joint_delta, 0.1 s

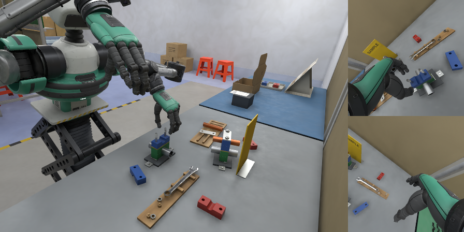R joints 113 46 -64 100 -107 99 -132, 556 -175 360, 0 0 -100, 100 0 0, 96, tips 15 -12 123, 21 106 124, 4 106 125, -13 107 122, -28 104 102. L joints 82 44 -71 126 44 -93 72, 486 76 121, 1 1 -100, -100 3 -1, 46, tips 15 -17 124, 24 -77 125, 6 -78 125, -10 -40 66, -21 -40 59. Torso joints 173. Base. Camera 889 -473 483, -51 76 -42, 81 58 6

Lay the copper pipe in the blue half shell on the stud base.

R501499500499500501500500t500500500 L520496513498526485495501t500501500i500500500m500500500r500500500l500500499 T499 B500500500
